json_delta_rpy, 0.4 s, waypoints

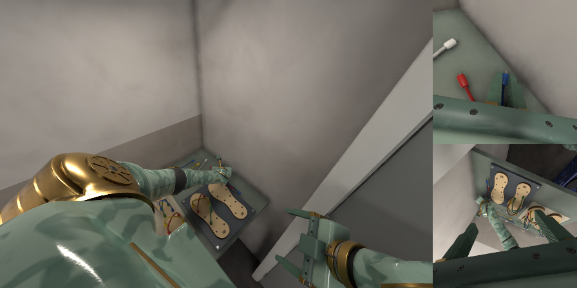R 310 36 306, 18 63 -76, -83 -32 -46, 100. L 553 484 11, 62 54 -56, 66 -75 0, 11. Base. Head 46 39. Camera 90 61 706, 54 56 -63, 72 -70 0

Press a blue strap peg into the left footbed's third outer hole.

{"right": {"position": {"x": 0.7, "y": 0.6, "z": 0.0}, "rotation": {"roll": 0.3, "pitch": 0.3, "yaw": -0.1}}, "left": {"position": {"x": -0.4, "y": 0.8, "z": 5.6}, "rotation": {"roll": 0.2, "pitch": 0.4, "yaw": -0.6}, "grip": 0.00}, "base": {"forward": 0.1, "left": -0.3, "turn_left": 0.1}}
